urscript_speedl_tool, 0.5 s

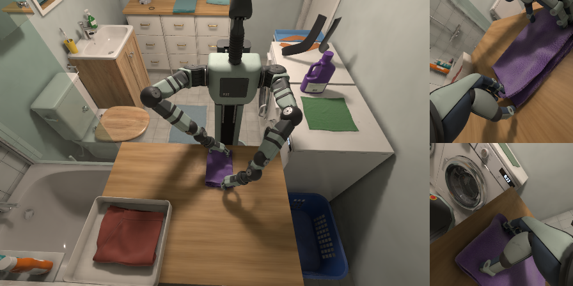R 21 976 630, -1 100 0, 100 1 -4, 81, tips 13 -6 103, 18 91 104, 3 90 105, -10 90 102. L 78 968 427, 2 100 0, 100 -2 -8, 30, tips 13 -18 104, 17 -60 105, 3 -61 106, -10 -61 103. Base. Camera 1821, 0 81 58, 100 0 0

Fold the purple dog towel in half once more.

speedl(in_tool([0.000, 0.000, 0.000, 0.00, 0.00, 0.00]), a=5) # right
rq_move(0) # right
set_thumb([0.000, 0.000, 0.000]) # right
set_index([0.000, 0.000, 0.000]) # right
set_middle([0.000, 0.000, 0.000]) # right
set_ring([0.000, 0.000, 0.000]) # right
speedl(in_tool([-0.005, 0.002, -0.001, 0.00, 0.00, 0.00]), a=5) # left
rq_move(159) # left
set_thumb([0.000, 0.000, 0.000]) # left
set_index([0.001, -0.003, 0.001]) # left
set_middle([0.000, 0.001, -0.002]) # left
set_ring([0.000, 0.000, 0.000]) # left
set_base([0.000, 0.000, 0.000])
